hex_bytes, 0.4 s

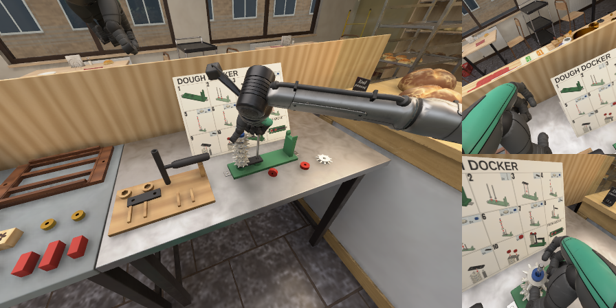R 16 271 415, -35 91 24, 57 1 82, 30, tips 16 16 107, 16 78 107, 6 43 73, -10 39 64, -22 41 57. L -209 55 424, 25 96 10, 35 0 -94, 30, tips 16 -16 107, 16 -78 108, 7 -43 74, -10 -40 66, -21 -39 59. Base. Head 10 24. Camera 417, -3 64 77, 100 5 0

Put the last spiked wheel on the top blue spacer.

80A7F57B6800800800B1580080080080080080080080080080180C81F80B7EF802800800800800800800AF6800800800800800800800800800800800800800800800800800800800800
